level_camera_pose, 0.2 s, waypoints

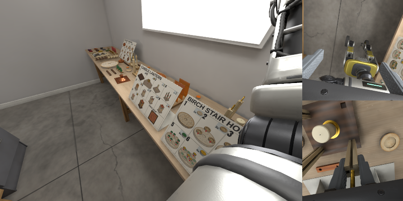R 475 383 268, 0 100 0, 57 0 -82, 22. L -277 -35 46, 0 100 0, 82 0 57, 110. Base. Head -35 40. Camera 1371, 0 64 77, 100 0 0
R619596317500600500557500418022 L431491261500600500582500557110 B500500500 E500500

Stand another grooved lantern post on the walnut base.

R619597317500600500557500418000
